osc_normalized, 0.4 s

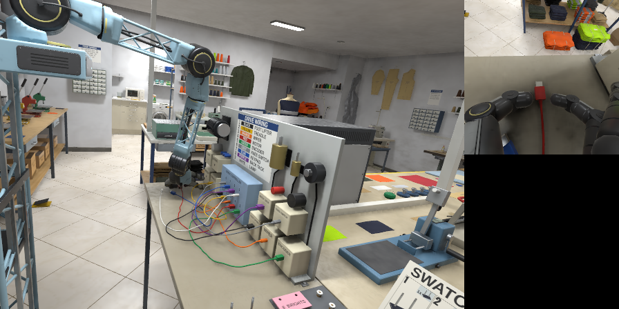R 600 367 15, 24 66 -71, 97 -21 13, 29, tips 0 -27 158, 30 124 157, 0 25 160, -30 124 157. Base. Camera 230 -982 565, 43 87 -24, 90 -41 11

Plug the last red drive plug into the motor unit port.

[-0.001, 0.001, -0.032, 0.000, 0.000, 0.000, 0.60, 0.000, -0.007, 0.005, 0.000, 0.000, 0.000, 0.000, 0.000, 0.000, 0.000, 0.000, 0.000, 0.000, 0.000, 0.000]
